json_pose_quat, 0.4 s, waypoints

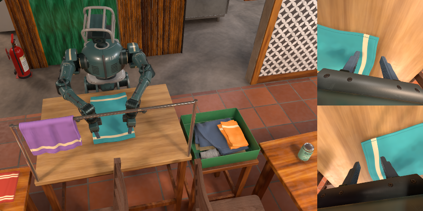R 607 -91 888, -7 13 -99, -100 -1 7, 55. L 603 98 884, -9 -13 -99, 100 0 -9, 55. Base. Camera 1826 7 2242, -70 16 -69, 20 98 1
{"right": {"position": [0.607, -0.091, 0.888], "rotation": [0.023, -0.706, 0.704, 0.070], "gripper": 0.055}, "left": {"position": [0.603, 0.098, 0.884], "rotation": [0.013, 0.704, 0.706, -0.076], "gripper": 0.055}, "base": [0.000, 0.000, 0.000]}

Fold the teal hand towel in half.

{"right": {"position": [0.610, -0.092, 0.827], "rotation": [0.018, -0.706, 0.704, 0.071], "gripper": 0.050}, "left": {"position": [0.606, 0.105, 0.826], "rotation": [0.009, 0.703, 0.706, -0.081], "gripper": 0.050}}
